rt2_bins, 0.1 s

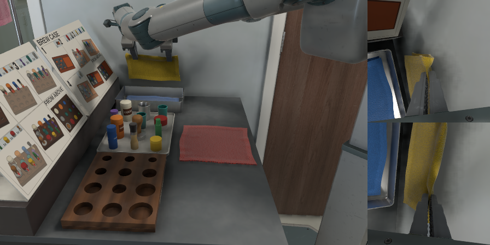R 784 59 195, 44 -42 -79, 59 -53 61, 5. L 892 175 199, 45 -42 -79, 58 -54 61, 5. Base. Camera -319 894 571, 68 -57 -46, -64 -77 1

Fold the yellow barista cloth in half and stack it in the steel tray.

0 128 128 124 128 128 128 249 128 128 124 128 128 128 251 128 128 128
